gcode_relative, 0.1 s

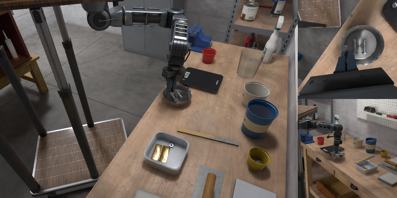R 580 -379 965, -11 2 -99, 98 17 -11, 8. Camera 282 -1138 1628, 18 72 -67, 97 -25 -1

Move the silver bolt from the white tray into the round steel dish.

G91 G1 X-0.2 Y1.2 Z-6.1 A-0.2 B-0.1 C-0.8 S0.0
